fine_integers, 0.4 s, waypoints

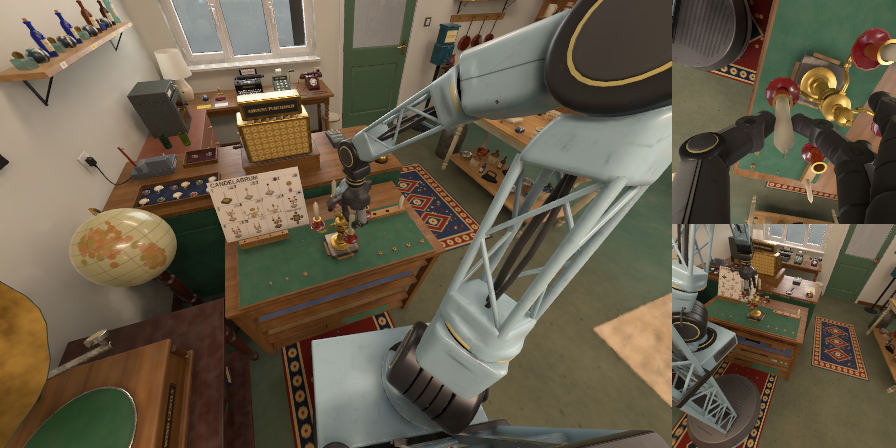R 544 62 310, 2 1 -100, 91 42 2, 13, tips 0 -20 175, 30 95 176, 0 16 178, -30 95 176. Base. Head -8 49. Camera 17 192 909, 65 -9 -75, -14 -99 0
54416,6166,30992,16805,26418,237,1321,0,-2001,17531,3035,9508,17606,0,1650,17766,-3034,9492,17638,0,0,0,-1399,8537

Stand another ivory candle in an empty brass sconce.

54435,6237,29885,16785,26421,238,0,0,-1022,17180,3034,9558,17584,0,46,17093,-3034,9534,17636,-1,0,-1,-1419,8543
